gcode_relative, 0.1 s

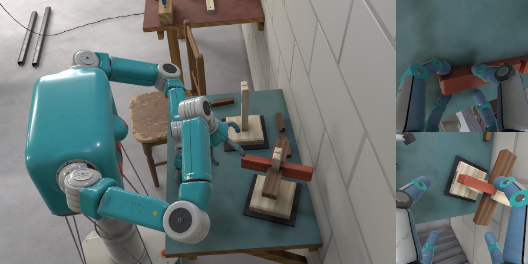R 468 -181 309, 40 10 -91, 59 -78 18, 105, tips 0 -59 123, 59 0 124, 0 59 123, -59 0 123. L 336 -76 23, -5 -36 -93, 60 -76 26, 42, tips 0 26 124, 29 0 123, 0 -30 123, -30 0 123. Base. Camera 307 -960 1252, 7 67 -74, 98 -19 -8

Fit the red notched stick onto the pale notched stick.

T1 G91 G1 X0.0 Y0.0 Z0.0 A0.0 B0.0 C0.0 S105.3
T2 G91 G1 X-0.4 Y-1.2 Z-1.5 A0.0 B0.0 C0.0 S34.1
T2 M100 (index) -1.4 0.0 0.0
T2 M100 (middle) 0.0 1.4 0.0
T2 M100 (ring) 1.4 0.0 0.0
